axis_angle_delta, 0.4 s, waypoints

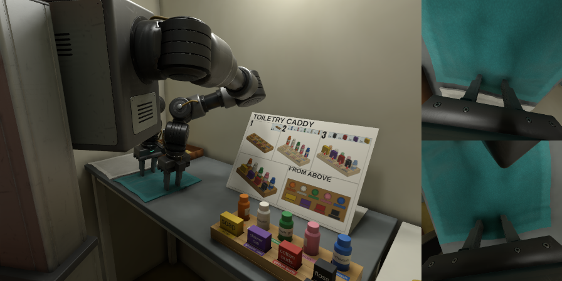R 370 -106 817, 12 18 -98, 83 -56 0, 40. L 476 39 817, 12 18 -98, -83 55 0, 42. Camera -442 -410 1219, 95 18 -27, 19 -98 -1

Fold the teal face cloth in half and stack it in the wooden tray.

right position: 0.1 -0.1 -0.3; rotation: -0.16 0.99 0.03 0.2; gripper: 3.6
left position: 0.0 0.0 -0.3; rotation: -0.59 0.79 -0.15 0.1; gripper: 3.7
